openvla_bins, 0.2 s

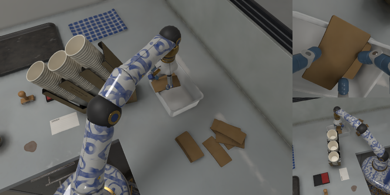R 82 -80 867, 1 48 88, -29 -84 46, 58, tips 0 -41 146, 28 20 145, -28 20 145. Base. Camera 831, -3 -52 -86

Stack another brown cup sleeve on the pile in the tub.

126 110 139 129 117 108 77 128 128 128 128 128 128 128 128 128 128 128 128
